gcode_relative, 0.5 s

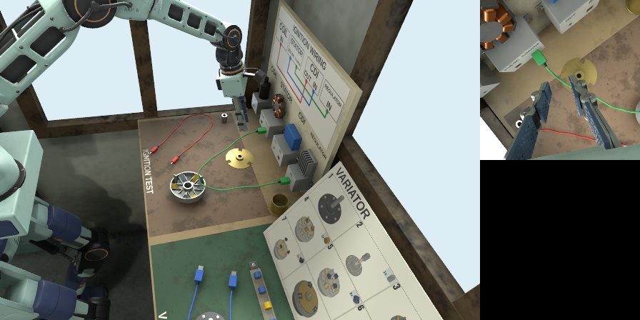R 675 185 129, 24 -10 -96, -37 -93 0, 34. Base. Camera 399 -578 796, 24 65 -72, 96 -26 9

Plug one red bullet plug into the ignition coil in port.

G91 G1 X-42.8 Y-2.5 Z-4.1 A-0.3 B-0.9 C-19.7 S34.2
